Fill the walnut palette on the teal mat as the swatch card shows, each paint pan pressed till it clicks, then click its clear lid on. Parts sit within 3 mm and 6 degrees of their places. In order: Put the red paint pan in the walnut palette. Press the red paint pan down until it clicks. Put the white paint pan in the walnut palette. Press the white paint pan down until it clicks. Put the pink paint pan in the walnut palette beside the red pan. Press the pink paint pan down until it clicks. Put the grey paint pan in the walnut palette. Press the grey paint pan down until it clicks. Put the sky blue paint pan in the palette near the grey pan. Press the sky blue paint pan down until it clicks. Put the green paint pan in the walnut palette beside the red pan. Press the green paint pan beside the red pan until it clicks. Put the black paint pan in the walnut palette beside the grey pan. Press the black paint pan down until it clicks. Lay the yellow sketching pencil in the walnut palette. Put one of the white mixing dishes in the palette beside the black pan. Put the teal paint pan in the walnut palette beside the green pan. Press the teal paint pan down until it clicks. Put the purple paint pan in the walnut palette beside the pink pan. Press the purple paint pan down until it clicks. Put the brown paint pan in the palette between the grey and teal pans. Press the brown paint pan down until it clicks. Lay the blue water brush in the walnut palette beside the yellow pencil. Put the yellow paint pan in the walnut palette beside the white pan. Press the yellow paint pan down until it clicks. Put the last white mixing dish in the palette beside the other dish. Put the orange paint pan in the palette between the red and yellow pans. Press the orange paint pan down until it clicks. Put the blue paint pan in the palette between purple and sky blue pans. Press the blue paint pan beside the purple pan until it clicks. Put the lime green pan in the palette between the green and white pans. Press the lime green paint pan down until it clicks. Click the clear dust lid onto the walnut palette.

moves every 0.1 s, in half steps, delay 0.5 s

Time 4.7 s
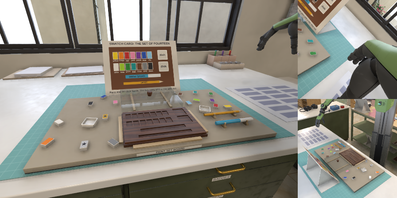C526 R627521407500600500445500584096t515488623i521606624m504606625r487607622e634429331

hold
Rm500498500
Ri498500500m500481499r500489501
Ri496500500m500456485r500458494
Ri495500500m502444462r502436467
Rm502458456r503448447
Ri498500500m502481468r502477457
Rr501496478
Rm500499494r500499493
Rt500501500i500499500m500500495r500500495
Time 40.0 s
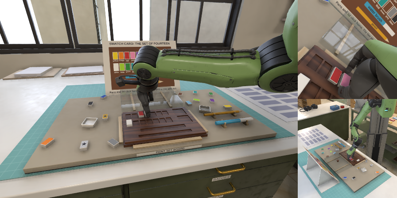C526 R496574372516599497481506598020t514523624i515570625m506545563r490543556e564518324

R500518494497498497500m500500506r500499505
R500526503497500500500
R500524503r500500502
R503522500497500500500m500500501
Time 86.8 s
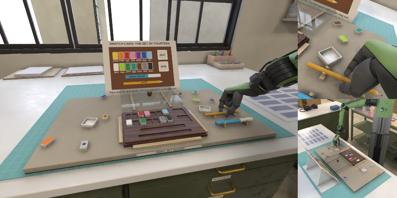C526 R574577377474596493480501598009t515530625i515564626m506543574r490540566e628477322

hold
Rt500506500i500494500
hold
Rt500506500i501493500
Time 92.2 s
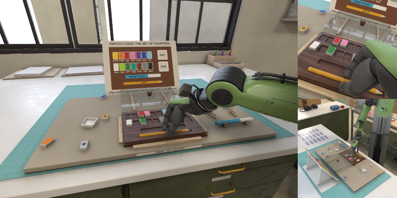C526 R512574344464593492483502599007t515531624i516560625m507545563r489543556e596526282

Rr501499505
Rm499501504
R503498505500500497500t500495500i500504500m499500502r500499503
R525492526499508489500t500487500i500513500m500500502r500499502
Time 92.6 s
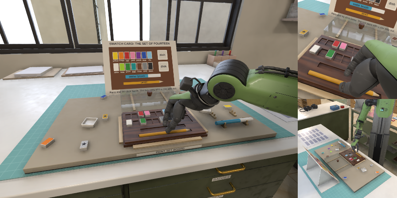C526 R512570344464593493484501599008t515531624i516562625m507545565r489542558e597525283

R551486551500516479500t500481500i500518500
R568490568501520474500i499515500m500500502
R571498574502520473500t500492500
R574502573504518474500
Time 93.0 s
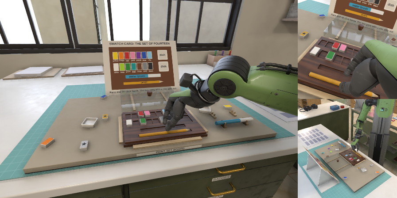C526 R512569344464593493484501599007t515532624i516562625m507544571r490541564e597525283

R574502573505518473500
R575502572505518475500
R577502573505520475500
R577504573505520475500
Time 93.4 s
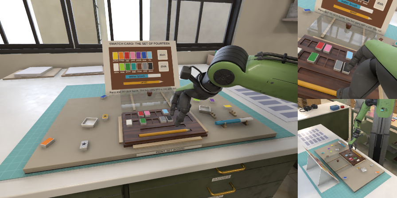C526 R521567353475597495493503600032t515515624i515579625m506544574r490540566e600523292

R575508572504520477500
R568520563498522480500
R557530551496524483500
R534536531491520489500
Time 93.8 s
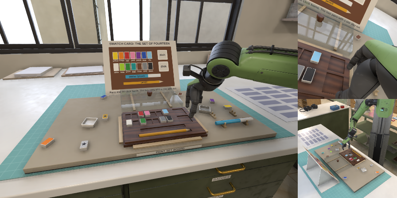C526 R537568367492600500506500600035t515512624i515581625m506544574r490540566e604517305

R515534513491514495500
R503520503
hold
hold
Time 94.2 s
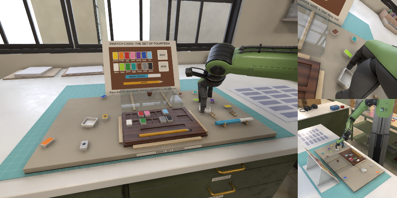C526 R552571382508600501521497598035t515512624i515581625m506544574r490540566e604513313

hold
hold
R500500500t500506500i500492500
Ri500489500
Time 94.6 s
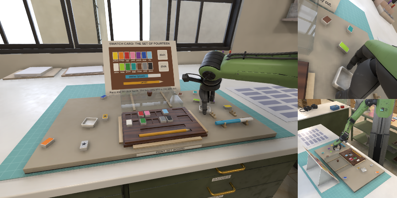C526 R557577386513599495531501595035t515512624i515581625m506544575r490540566e598516315

Ri500493500
Rt500504500i500495500
Rt500501500
Rt500506499i501492499m500500498r500500499
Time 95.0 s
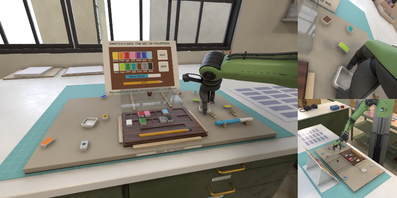C526 R557577386513599495531501595035t515513624i515581625m506544575r490540566e598515315

Rt501511498i502487497m500500497r500500497
Rt501512498i502486497m500500497
R498488499501496498500t500514498i501485497m500500497r500500497
R495468496502490494500t501514498i501486497m500500497r500500497
R485452487502482494500m500500497
